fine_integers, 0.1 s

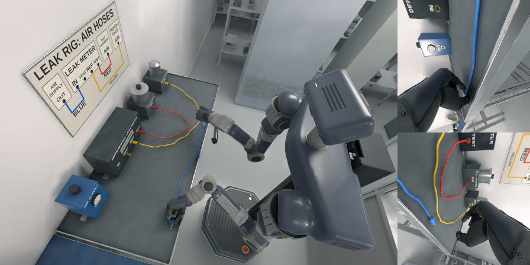R 415 -309 111, 1 -76 -65, 100 1 0, 14, tips 15 26 124, 15 68 125, 6 43 74, -10 41 66, -21 39 59. L 418 245 12, -1 77 -64, -100 -1 -1, 1, tips 15 -35 124, 16 -58 126, 6 -44 71, -10 -41 62, -21 -39 56. Base. Camera 341 411 943, 7 -58 -81, -97 -24 9
41501,-30869,11131,16930,17150,-7858,1436,1513,2630,12419,1460,6818,12531,647,4314,7390,-958,4063,6556,-2114,3928,5923,41809,24476,1228,-17157,16882,7925,103,1493,-3512,12411,1568,-5845,12569,632,-4385,7078,-1002,-4057,6196,-2072,-3914,5617,0,0,0

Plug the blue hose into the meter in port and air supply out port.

41506,-30866,11128,16931,17149,-7858,1377,1516,2570,12416,1445,6816,12521,634,4252,7325,-962,4070,6525,-2092,3919,5916,41791,24478,1164,-17161,16899,7934,0,1877,-6332,11169,2154,-3010,11215,632,-4385,6774,-1004,-4063,5932,-2074,-3913,5423,-3,-10,-1
